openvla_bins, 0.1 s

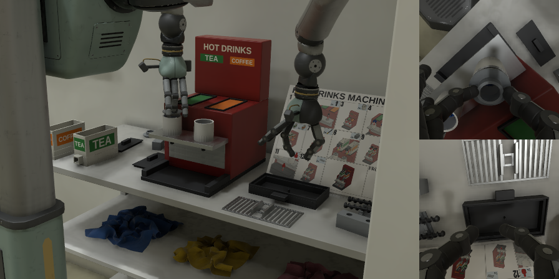R 235 34 1323, -5 95 31, -84 -21 50, 25, tips 0 -22 145, 23 103 129, 0 21 146, -23 103 129. L -108 -98 1472, -2 95 31, -23 -30 92, 28, tips 0 26 145, 23 -78 145, 0 -20 145, -23 -79 145. Base. Camera 576, 2 -95 -30

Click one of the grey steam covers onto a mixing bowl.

128 128 128 128 128 128 50 128 128 128 128 128 128 128 128 128 128 128 128 128 132 129 128 128 128 27 128 128 128 128 128 128 128 128 128 128 128 128 128 128 128
